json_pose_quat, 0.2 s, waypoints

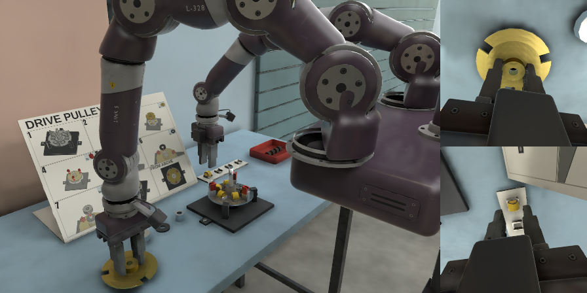R 558 -37 899, 0 0 -100, 100 1 0, 29. L 367 378 868, -1 0 -100, 0 -100 0, 34. Base. Camera -162 676 1344, 64 -68 -36, -73 -68 0
{"right": {"position": [0.558, -0.037, 0.899], "rotation": [0.003, 0.705, 0.709, 0.001], "gripper": 0.029}, "left": {"position": [0.367, 0.378, 0.868], "rotation": [0.002, 1.000, 0.002, -0.003], "gripper": 0.034}, "base": [0.000, 0.000, 0.000]}

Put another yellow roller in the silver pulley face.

{"right": {"position": [0.558, -0.037, 0.878]}, "left": {"position": [0.367, 0.378, 0.869], "gripper": 0.000}}
